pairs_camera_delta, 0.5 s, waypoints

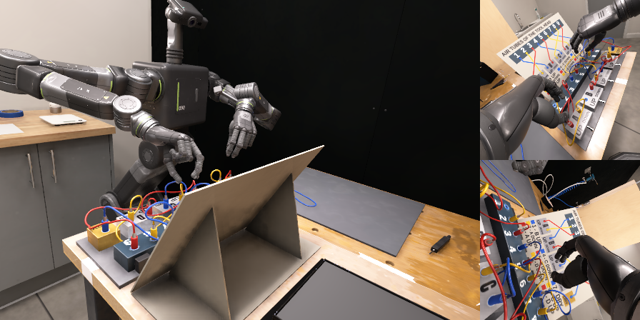R -132 38 713, 27 95 -18, 96 -29 -7, 27, tips 15 26 124, 24 68 125, 6 68 126, -10 40 66, -21 39 60. L -31 -28 920, -33 93 14, -23 -22 95, 28, tips 15 -25 125, 24 -68 126, 6 -69 125, -10 -40 67, -21 -39 60. Base. Camera 1292, 8 -95 -32

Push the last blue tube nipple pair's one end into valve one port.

R: position x=+0 y=+0 z=+0 grip=+1 thumb thumb_x=+0 thumb_y=+0 thumb_z=+0 index index_x=+1 index_y=+0 index_z=+0 middle middle_x=+0 middle_y=+0 middle_z=+0 ring ring_x=+0 ring_y=+0 ring_z=+0 little little_x=+0 little_y=+0 little_z=+0 | L: position x=+87 y=-13 z=+70 rotation rx=-3.1 ry=+32.2 rz=+2.6 grip=-1 thumb thumb_x=+0 thumb_y=+1 thumb_z=+0 index index_x=+0 index_y=+0 index_z=+0 middle middle_x=+0 middle_y=+0 middle_z=+0 ring ring_x=+0 ring_y=+0 ring_z=+0 little little_x=+0 little_y=+1 little_z=-1 | base forward=+0 left=+0 turn_left=+0.0
